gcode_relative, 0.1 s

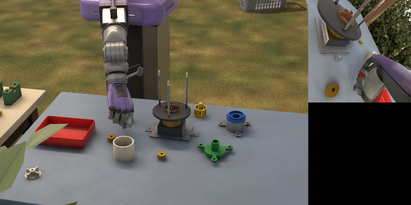R 612 259 820, 10 -17 -98, 76 65 -4, 0, tips 18 37 103, 18 60 105, 7 33 70, -8 29 64, -17 31 57. Base. Camera 1735 777 1561, -83 -30 -47, -33 94 -2

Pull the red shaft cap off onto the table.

G91 G1 X0.8 Y-0.1 Z-1.4
